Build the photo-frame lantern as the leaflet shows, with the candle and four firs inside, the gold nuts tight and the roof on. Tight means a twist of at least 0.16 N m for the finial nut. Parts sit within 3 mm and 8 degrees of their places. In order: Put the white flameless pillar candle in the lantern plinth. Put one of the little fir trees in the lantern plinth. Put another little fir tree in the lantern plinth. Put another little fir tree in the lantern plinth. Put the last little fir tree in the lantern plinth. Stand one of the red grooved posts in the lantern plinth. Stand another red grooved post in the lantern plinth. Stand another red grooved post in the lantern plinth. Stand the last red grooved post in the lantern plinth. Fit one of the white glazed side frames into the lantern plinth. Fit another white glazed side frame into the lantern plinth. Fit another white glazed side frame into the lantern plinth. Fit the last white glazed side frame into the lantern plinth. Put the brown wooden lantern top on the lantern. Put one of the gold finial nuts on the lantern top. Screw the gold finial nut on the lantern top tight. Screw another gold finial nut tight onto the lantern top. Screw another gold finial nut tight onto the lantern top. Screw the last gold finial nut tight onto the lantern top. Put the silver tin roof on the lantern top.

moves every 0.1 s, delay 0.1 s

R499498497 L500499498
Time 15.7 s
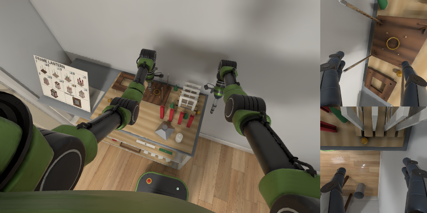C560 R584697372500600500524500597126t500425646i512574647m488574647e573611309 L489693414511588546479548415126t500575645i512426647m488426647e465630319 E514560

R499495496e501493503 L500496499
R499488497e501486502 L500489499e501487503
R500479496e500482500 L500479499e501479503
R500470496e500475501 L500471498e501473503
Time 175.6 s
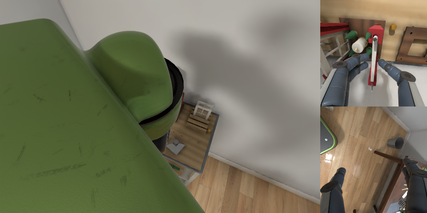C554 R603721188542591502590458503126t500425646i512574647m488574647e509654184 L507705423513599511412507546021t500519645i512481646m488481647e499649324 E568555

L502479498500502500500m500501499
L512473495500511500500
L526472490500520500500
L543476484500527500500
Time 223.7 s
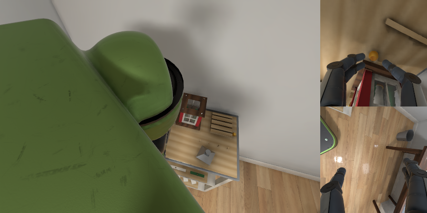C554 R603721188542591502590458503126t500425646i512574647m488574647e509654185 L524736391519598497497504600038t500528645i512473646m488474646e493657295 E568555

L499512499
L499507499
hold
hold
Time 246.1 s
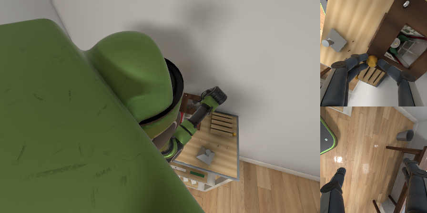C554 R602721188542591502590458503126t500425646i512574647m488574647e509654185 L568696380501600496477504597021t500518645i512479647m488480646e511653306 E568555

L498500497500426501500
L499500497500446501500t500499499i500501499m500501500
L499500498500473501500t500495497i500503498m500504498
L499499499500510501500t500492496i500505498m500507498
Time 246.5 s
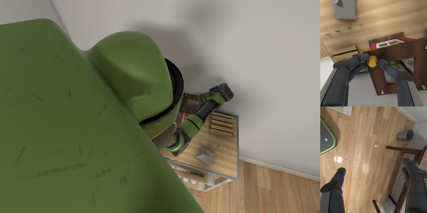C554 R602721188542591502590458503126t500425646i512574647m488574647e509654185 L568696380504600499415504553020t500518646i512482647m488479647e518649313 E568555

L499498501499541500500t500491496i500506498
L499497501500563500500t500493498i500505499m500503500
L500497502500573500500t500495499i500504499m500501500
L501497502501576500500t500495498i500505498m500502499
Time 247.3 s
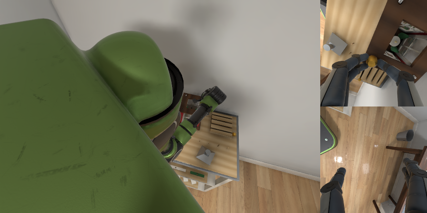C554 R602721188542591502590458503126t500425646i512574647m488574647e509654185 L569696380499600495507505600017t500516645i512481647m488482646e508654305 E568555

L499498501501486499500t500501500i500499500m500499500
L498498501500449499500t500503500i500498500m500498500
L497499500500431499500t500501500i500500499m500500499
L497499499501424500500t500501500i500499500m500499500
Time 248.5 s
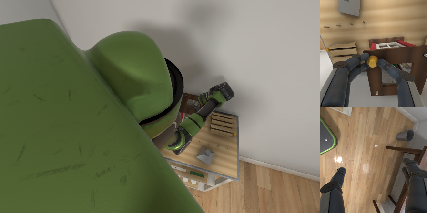C554 R602721188542591502590458503126t500425646i512574647m488574647e508654184 L568696380503600498413504549018t500518646i512481647m488483647e519649313 E568555

L500497502501573500500m500504498
L501497502501576500500t500492498i500508498m500505499
L501497502501577500500t500492497m500506498
L501498500501578499500t500492497i500509497
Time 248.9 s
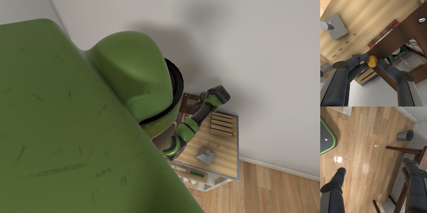C554 R602721188542591502590458503126t500425646i512574647m488574647e508654185 L568696380501600496465505594017t500517645i512481647m488483646e512652307 E568555

L501499499502570499500t500494498i500507498m500505498
L500498500502531499500t500498499i500502499m500502499
L499497501502486499500t500501500i500499500m500499500
L498497501501449499500t500503500i500498500m500498500
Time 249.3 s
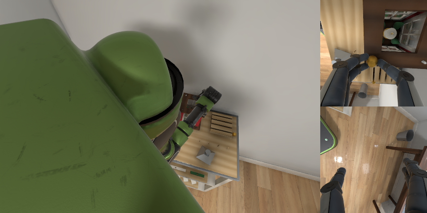C554 R602721188542591502590458503126t500425646i512574647m488574647e509654185 L569696380498600496537504593017t500516645i512480647m488483646e506654303 E568555

L497498500500431499500t500501500i500499500m500499500
L498499500501425500500t500502500i500498500m500499500
L497500499501423500500t500496500i500506499m500501499
L498500498501422501500
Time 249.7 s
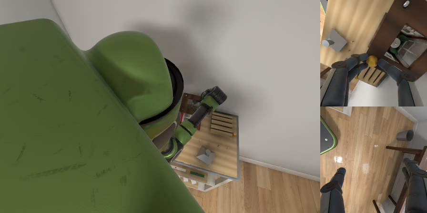C554 R602721188542591502590458503126t500425646i512574647m488574647e509654185 L568696380501600496478505597022t500518645i512479647m488480647e511653306 E568555

L498500497500426501500m500501500
L499500497500446501500t500498499i500502499m500502500
L499500498500469501500t500495497i500504498m500504499
Lt500491496i500506498m500506498
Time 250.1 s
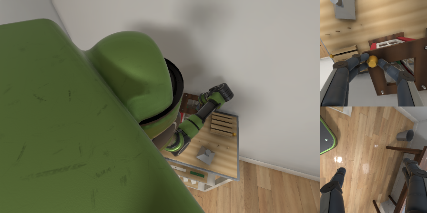C554 R602721188542591502590458503126t500425646i512574647m488574647e509654185 L568696380504600499415504553019t500518646i512481647m488481646e518649313 E568555

hold
Lt500493498i500505499m500503499
Lt500492497m500503499
Lt500493498
Lt500494498i500504499m500502500
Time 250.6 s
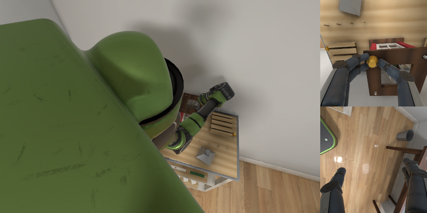C554 R602721188542591502590458503126t500425646i512574647m488574647e509654185 L568696380503600499410504543018t500517645i512482647m488483646e519649314 E568555

L500498499500512500500t500493498i500505499m500503500
L499498500500534500500t500492497m500504499
L499497501500555500500i500506498
L500497502500569500500t500491497i500507498
L500497502501575500500
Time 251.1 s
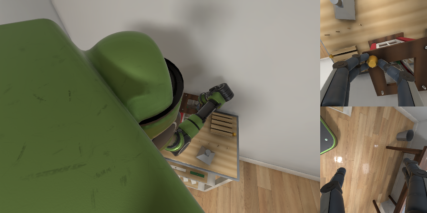C554 R602721188542591502590458503126t500425646i512574647m488574647e509654184 L568696380503600497424504565017t500517645i512481647m488483646e517650311 E568555

L501497502501577500500
L501498501502578499500
L501499499502578499500
L501498499502553498500t500497499i500504499m500502499
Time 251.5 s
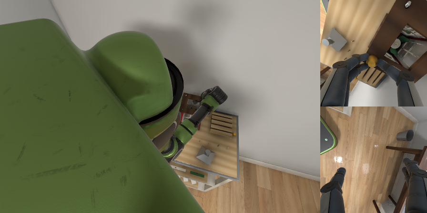C554 R602721188542591502590458503126t500425646i512574647m488574647e509654185 L568696380499600495496505600016t500516645i512481647m488483646e509653305 E568555

L500498501502508499500t500501500i500501500m500501500
L498498501501465499500t500502500i500498500m500498500
L497498501501438500500t500503500i500497500m500497500
L497498500501427500500t500501500i500499500m500500499
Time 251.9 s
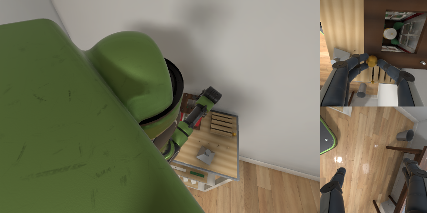C554 R602721188542591502590458503126t500425646i512574647m488574647e509654185 L569696380499600496525504597019t500517645i512480647m488482647e507654304 E568555

L498498499501424500500t500501500i500498500m500499500
L498499498501422501500t500497500i500507499m500504500
L498500497500422501500m500499500
L498500498500435501500t500499500m500499500
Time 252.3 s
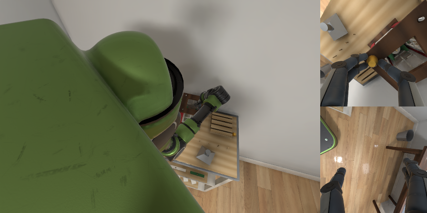C554 R602721188542591502590458503126t500425646i512574647m488574647e509654185 L568696380503600497449504586022t500518645i512479647m488480646e513652308 E568555

L498500498500458501500i500501500m500501500
L498499499500492501500t500495498i500503498m500504499
L498498500500527501500t500492497i500505498m500507499
L499498501500554500500t500491497i500506498
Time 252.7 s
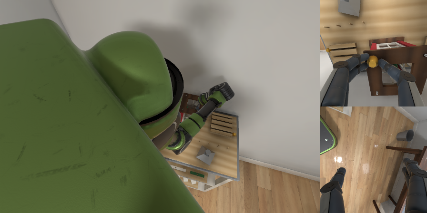C554 R602721188542591502590458503126t500425646i512574647m488574647e509654185 L568696380503600499411504546020t500518645i512482647m488482646e519649313 E568555

L500497502500569500500i500507498m500505499
L500498502501575500500t500493498
L501498502501577500500
L501498501501577500500t500494498m500505498
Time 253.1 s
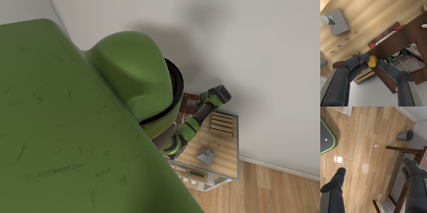C554 R602721188542591502590458503126t500425646i512574647m488574647e509654184 L568696380502600496456505590017t500516644i512481647m488483646e513652308 E568555

L501499499501577499500i500508497
L501498500502552499500t500497499i500504499m500503499
L500498501502508498500t500499500i500500501m500500501
L498498501501465499500t500502500i500498500m500498500
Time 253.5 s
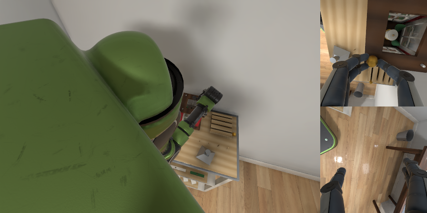C554 R602721188542591502590458503126t500425646i512574647m488574647e509654185 L569696380498600496533505594017t500516645i512481647m488483646e506654304 E568555

L497498501500438499500t500503500i500498500m500497500
L497499500500427500500t500501500i500500499m500500499
L498499499501424500500t500501500i500498500m500499500
L498499498501423501500t500497501i500506500m500505500
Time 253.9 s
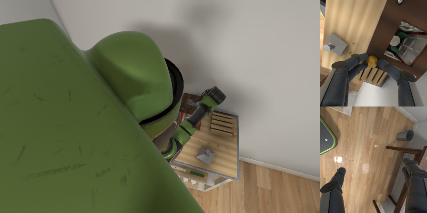C554 R602721188542591502590458503126t500425646i512574647m488574647e509654185 L569696380501600495487505599022t500518645i512479647m488480647e510653306 E568555

L498500497501422501500i500501500
L498500497500435502500t500496501m500505500
L498500497500457502500t500498499i500503499m500501499
L498499498500492501500t500494497i500506498m500502498
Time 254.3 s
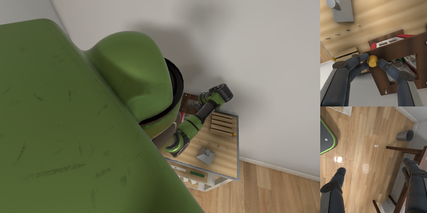C554 R602721188542591502590458503126t500425646i512574647m488574647e509654185 L568696380504600498419504559019t500518646i512480647m488483647e518650312 E568555

L498498500500527500500t500494497i500507498m500504498
L499497501500554500500i500505498
L500496502500569500500t500494498i500506498
L500497502501575500500t500493498m500505499
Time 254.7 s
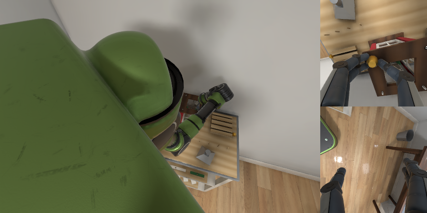C554 R602721188542591502590458503126t500425646i512574647m488574647e508654184 L568696380503600497425504565017t500517645i512481647m488483646e517650311 E568555

L501497502501577500500t500492497i500507498m500506498
L501498501502578499500t500492497i500508498m500507498
L501498499502578499500
L501498500502553499500t500496499i500504499m500504499
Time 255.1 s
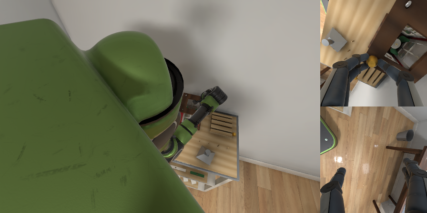C554 R602721188542591502590458503126t500425646i512574647m488574647e509654185 L568696380499600495496505600017t500516645i512481647m488483646e509653305 E568555

L500497501502508499500t500500501i500499500m500499500
L499497502501465499500t500501500i500498500m500498500
L498498501500438499500t500503500i500497500m500497500
L497499500501427500500t500501499i500500499m500501499
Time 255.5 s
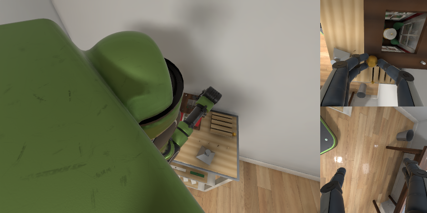C554 R602721188542591502590458503126t500425646i512574647m488574647e509654185 L569696380499600496525504597019t500517646i512480647m488481647e507654304 E568555

L497499499501423500500t500502500i500499500m500500499
L497499498501422501500t500495500i500506500m500505500
L498500497501422501500t500496500m500500501
L498500497500435501500t500499500m500499500
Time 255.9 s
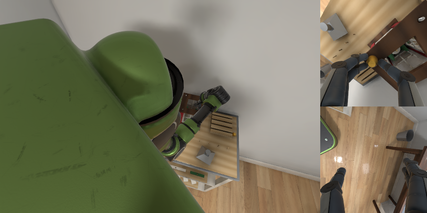C554 R602721188542591502590458503126t500425646i512574647m488574647e509654185 L568696380503600497448504586021t500519645i512479647m488481646e513652308 E568555

L499500498500458501500t500498499i500502499m500501499
Lt500494497i500504498m500504498
Lt500490496i500506497m500507498
Lt500492497i500505498m500505499
